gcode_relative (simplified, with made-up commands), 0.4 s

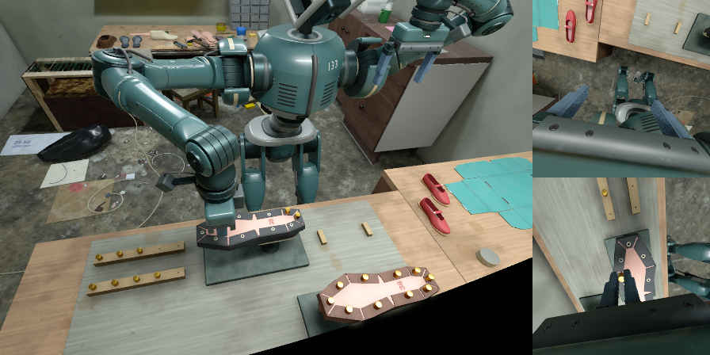R 490 -297 1081, 1 0 -100, -100 0 -1, 10. L 245 187 1261, 0 0 -100, 0 -100 0, 110. Base. Camera 775 -298 1541, -65 20 -73, 22 97 7

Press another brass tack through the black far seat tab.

T1 G91 G1 X-4.4 Y90.0 Z-1.0 A0.0 B0.0 C0.0 S0.5
